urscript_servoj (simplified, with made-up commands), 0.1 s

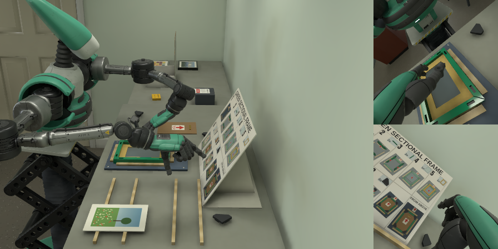R joints 92 102 -82 116 73 -28 22, 527 -429 163, 47 4 -88, 88 7 47, 72, tips 15 -12 123, 15 106 124, 6 44 74, -10 40 66, -21 39 60. L joints 99 -5 -89 57 119 -105 -113, 432 -94 77, 10 0 -100, 100 1 10, 34, tips 70 -90 82, 23 -138 102, 4 -139 115, -17 -122 116, -34 -90 105. Torso joints 231. Base. Camera 524 -1466 760, 0 91 -41, 100 0 2
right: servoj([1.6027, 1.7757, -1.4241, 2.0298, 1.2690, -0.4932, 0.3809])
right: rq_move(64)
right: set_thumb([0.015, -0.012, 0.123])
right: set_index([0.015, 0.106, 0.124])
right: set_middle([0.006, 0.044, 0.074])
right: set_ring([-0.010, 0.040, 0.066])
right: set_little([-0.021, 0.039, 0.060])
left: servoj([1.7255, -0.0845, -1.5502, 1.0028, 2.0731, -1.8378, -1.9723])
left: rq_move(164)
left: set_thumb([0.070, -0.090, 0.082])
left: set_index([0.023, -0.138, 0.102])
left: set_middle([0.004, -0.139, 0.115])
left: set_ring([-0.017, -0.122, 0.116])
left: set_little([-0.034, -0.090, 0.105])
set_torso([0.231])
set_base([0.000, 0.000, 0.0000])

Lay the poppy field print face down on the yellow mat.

right: rq_move(65)
right: set_index([0.016, 0.106, 0.123])
right: set_middle([0.006, 0.043, 0.074])
right: set_ring([-0.010, 0.040, 0.065])
right: set_little([-0.021, 0.038, 0.059])
left: rq_move(180)
left: set_thumb([0.059, -0.102, 0.074])
left: set_index([0.026, -0.141, 0.099])
left: set_middle([0.004, -0.149, 0.107])
left: set_ring([-0.017, -0.136, 0.106])
left: set_little([-0.038, -0.115, 0.092])
set_base([0.000, 0.000, -0.0001])
